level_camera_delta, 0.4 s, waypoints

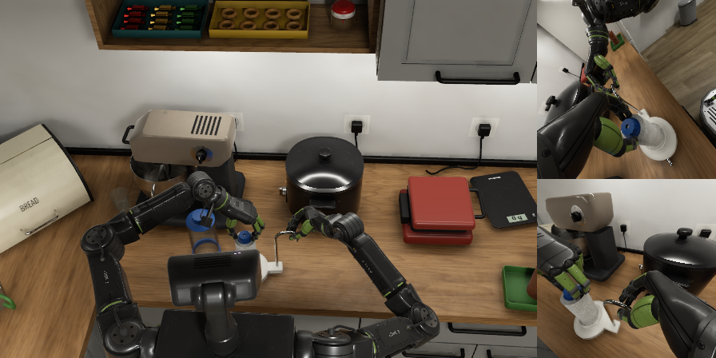R 5 1463 1127, -64 77 -4, -6 -1 100, 10, tips 15 34 125, 23 59 125, 7 59 125, -10 40 67, -21 39 60. L -132 1459 1119, -1 100 0, -100 -1 1, 37, tips 16 -20 125, 24 -71 125, 6 -74 126, -10 -42 57, -22 -41 52. Camera 1637, -3 74 67, 100 4 0

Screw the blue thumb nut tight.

R500500500500500500499t500500500i500500500m500500500r500500500l500500500 L501500500500421499501t500500500i500499501m501500500r500502506l501501505
